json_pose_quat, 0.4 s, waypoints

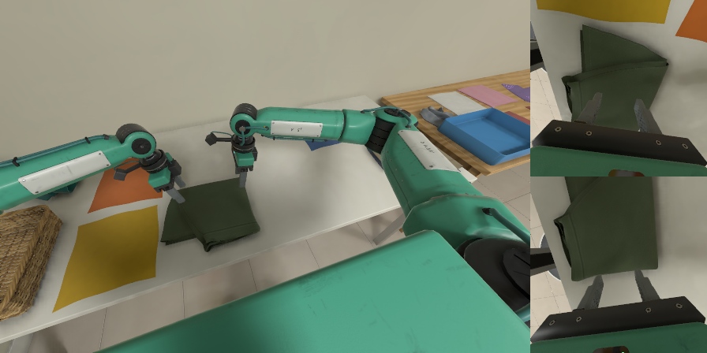R 550 -71 128, -8 18 -98, 100 -3 -9, 55. L 557 125 120, -9 -18 -98, 99 -6 -8, 58. Base. Head -18 50. Camera 129 -24 628, 61 -20 -77, -31 -95 0
{"right": {"position": [0.550, -0.071, 0.128], "rotation": [0.095, -0.716, -0.691, -0.033], "gripper": 0.055}, "left": {"position": [0.557, 0.125, 0.120], "rotation": [0.034, 0.721, 0.685, -0.097], "gripper": 0.058}, "base": [0.000, 0.000, 0.000], "head": [-0.314, 0.871]}

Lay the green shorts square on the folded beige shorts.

{"right": {"position": [0.624, -0.053, 0.064], "rotation": [0.121, -0.723, -0.680, 0.019]}, "left": {"position": [0.636, 0.131, 0.057], "rotation": [-0.019, 0.728, 0.674, -0.121], "gripper": 0.055}}
